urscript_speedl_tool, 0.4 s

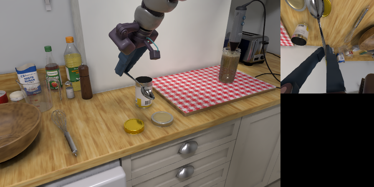R -77 274 715, -41 83 38, -67 0 -74, 11. Camera 493, -1 46 89, 100 1 0

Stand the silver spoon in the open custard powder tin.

speedl(in_tool([-0.124, -0.175, -0.052, 0.08, -1.03, 0.06]), a=5)
rq_move(254)
